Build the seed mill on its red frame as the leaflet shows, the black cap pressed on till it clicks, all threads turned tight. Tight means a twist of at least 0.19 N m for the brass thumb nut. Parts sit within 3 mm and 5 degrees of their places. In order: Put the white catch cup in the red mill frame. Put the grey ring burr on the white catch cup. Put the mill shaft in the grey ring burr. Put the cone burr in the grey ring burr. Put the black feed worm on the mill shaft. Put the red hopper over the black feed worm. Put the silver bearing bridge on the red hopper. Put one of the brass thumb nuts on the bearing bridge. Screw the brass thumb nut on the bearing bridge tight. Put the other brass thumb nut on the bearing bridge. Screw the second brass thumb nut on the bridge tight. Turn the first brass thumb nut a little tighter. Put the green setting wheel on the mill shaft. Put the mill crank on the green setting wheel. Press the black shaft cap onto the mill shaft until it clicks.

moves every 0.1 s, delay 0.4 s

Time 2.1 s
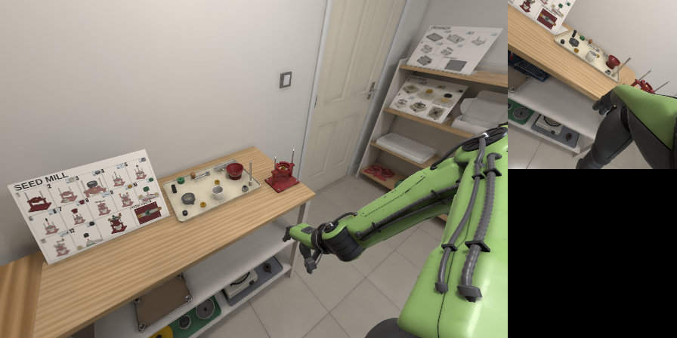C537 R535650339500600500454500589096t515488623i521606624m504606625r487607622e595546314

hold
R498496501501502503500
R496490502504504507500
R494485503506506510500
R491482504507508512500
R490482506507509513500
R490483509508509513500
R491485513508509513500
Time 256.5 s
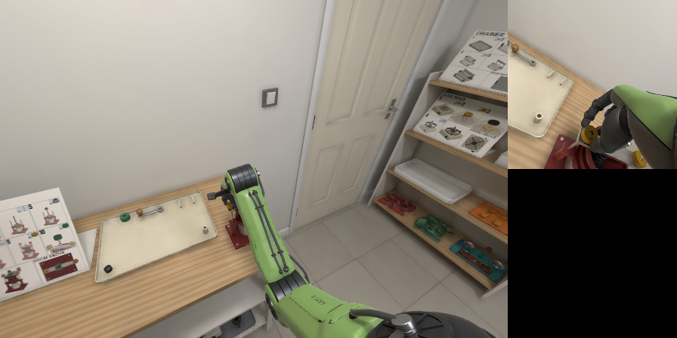C537 R482634376500600502467498594001t501535624i529558625m507545570r490542562e521627300

Rt511506498i494494497
Rt512507498i494493497
Rt512508498i494493497
Rt511509497i494492497
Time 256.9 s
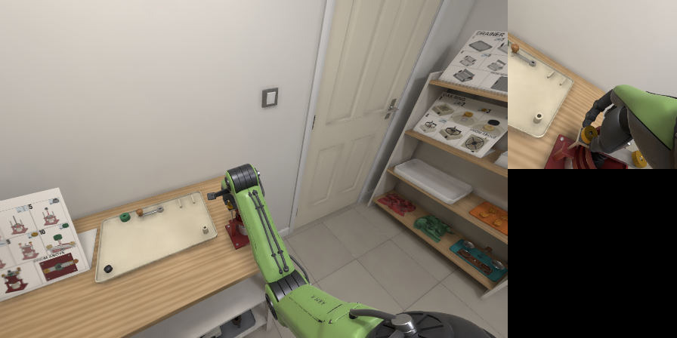C537 R482634376500600502467498594003t503534624i526559625m507545570r490542562e521627300

Rt510510497
Rt505500500i497500500
Rt504498500i499503500
Rt502497500i499504500
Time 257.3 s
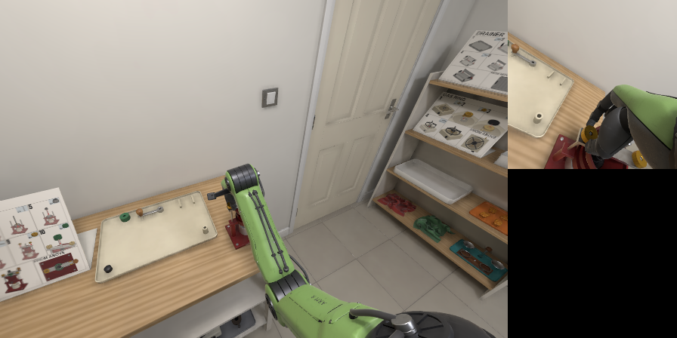C537 R482634376500600502467498594009t510530625i519563625m507545570r490542562e521627300

Rt498498499i502503499
Rt491500500i509500500
Rt485504500i514496500
Rt486507500i514493500
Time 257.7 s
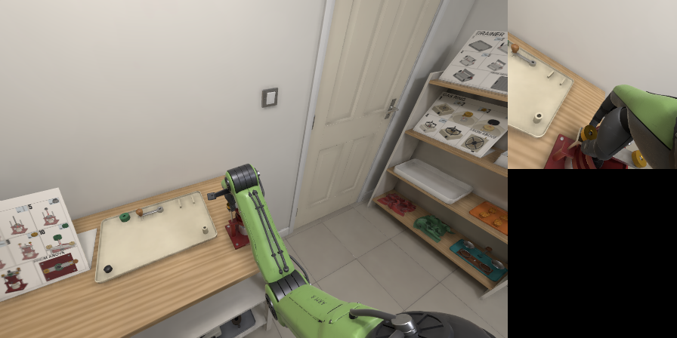C537 R482634375500600502467498594014t515527625i515566625m507545570r490542562e521627300

Rt492509500i507492500
Rt501510499i500491499
Rt507511499i494490498
Rt509510498i494490497
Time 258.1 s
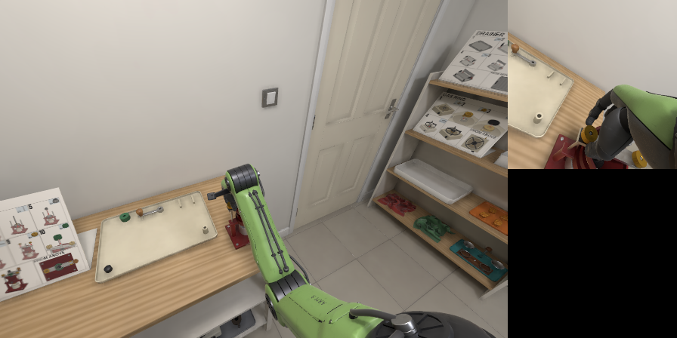C537 R482634375500600502467498594013t505528625i526566625m507545570r490542562e521627300

R500500500t509506500i495493498
Rt509505499i495493497
Rt510505499i494493497
Rt511506498i494493497
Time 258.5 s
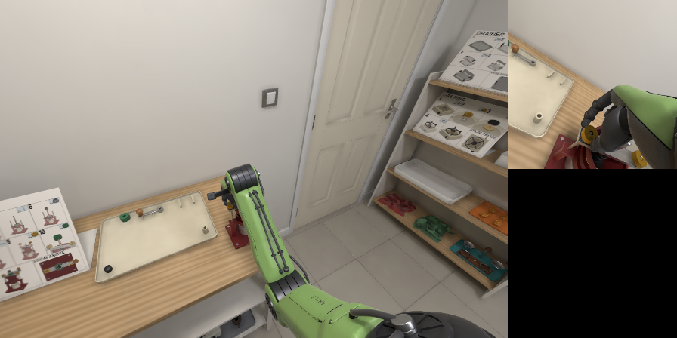C537 R482634375500600502467498594001t501536624i529559625m507545570r490542562e521627300

Rt512507498i494493497
Rt512508498i494492497
Rt511509497i494492497
Rt509510497
